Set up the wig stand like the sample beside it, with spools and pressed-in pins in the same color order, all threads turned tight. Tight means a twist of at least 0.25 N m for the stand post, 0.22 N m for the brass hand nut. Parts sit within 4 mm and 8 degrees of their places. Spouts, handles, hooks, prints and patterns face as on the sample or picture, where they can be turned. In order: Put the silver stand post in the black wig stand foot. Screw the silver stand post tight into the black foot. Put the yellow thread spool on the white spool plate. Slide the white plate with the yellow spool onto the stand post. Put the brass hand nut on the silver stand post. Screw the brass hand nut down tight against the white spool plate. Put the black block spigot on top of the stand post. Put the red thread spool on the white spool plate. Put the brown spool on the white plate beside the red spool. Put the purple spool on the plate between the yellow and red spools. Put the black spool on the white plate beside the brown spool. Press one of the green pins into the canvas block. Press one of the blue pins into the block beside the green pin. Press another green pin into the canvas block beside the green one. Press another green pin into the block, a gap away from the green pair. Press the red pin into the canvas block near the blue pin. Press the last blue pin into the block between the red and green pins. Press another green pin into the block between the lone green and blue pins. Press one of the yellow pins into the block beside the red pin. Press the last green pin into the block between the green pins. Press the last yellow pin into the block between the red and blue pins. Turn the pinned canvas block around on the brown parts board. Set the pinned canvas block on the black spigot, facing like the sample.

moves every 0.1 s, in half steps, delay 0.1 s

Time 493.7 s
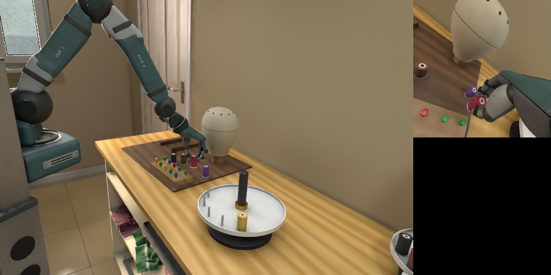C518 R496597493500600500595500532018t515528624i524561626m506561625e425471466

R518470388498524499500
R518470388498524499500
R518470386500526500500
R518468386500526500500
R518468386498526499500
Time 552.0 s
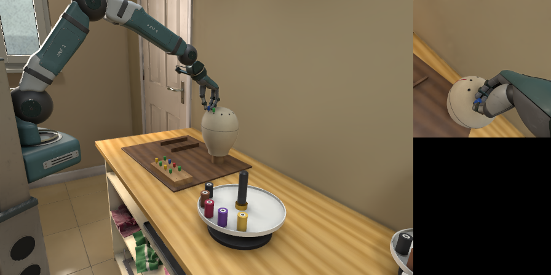C518 R507556538500600499583500555010t515534625i524560625m506559625e417469474

R473466465500504500500i500505500m500505500
R454484438500506500500t500499500
R443500422500508500500i500498500
R440516417500508500500
R445544422499508502500
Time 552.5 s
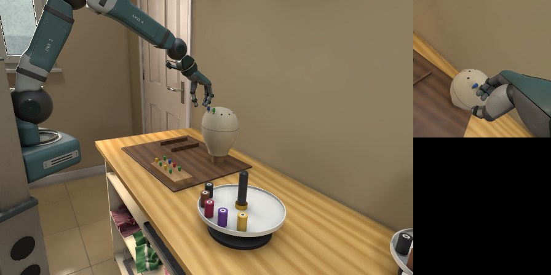C518 R498552525500600500586500551024t515528625i524566625m506566625e408463467

R454570433499506502500
R463588445497506501500
R467596452500504500500
R470600455500506500500
R470600455500506500500
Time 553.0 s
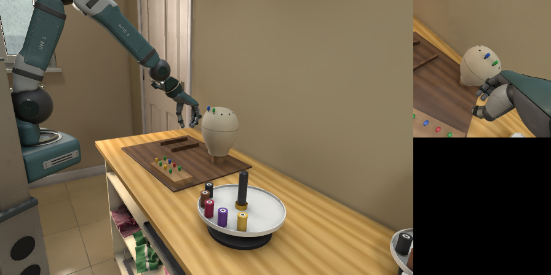C518 R486571510500600500588500547023t515528625i524566625m506566625e403460462

R471598458499506502500
R473596460
R478586468500504500500
R483574474
R490556484500502500500
